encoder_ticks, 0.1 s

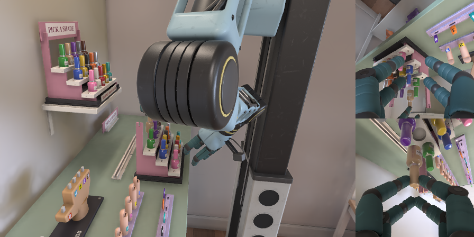R joints -3 55 -60 135 10 -48 -71, 270 -64 225, 35 48 -80, -82 57 -1, 8, tips 18 -12 129, 19 12 130, -19 5 127, -19 -5 127. L joints 22 47 -125 127 -41 -69 -3, 102 77 164, 43 -37 -82, 63 77 -2, 29, tips 19 22 131, 19 -23 131, -19 -22 131, -19 22 131. Torso joints 933. Base. Camera 127 686 511, 5 -93 -37, -100 -8 6
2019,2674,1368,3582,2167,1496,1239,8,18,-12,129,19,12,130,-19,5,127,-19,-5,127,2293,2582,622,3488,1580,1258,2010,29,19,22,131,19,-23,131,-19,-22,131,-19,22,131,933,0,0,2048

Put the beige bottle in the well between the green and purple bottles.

2036,2671,1333,3527,2200,1549,1173,0,18,6,121,19,-19,111,-19,-18,113,-19,17,113,2275,2619,620,3439,1462,1372,1989,29,19,23,131,19,-24,131,-19,-22,131,-19,22,131,933,0,0,2048
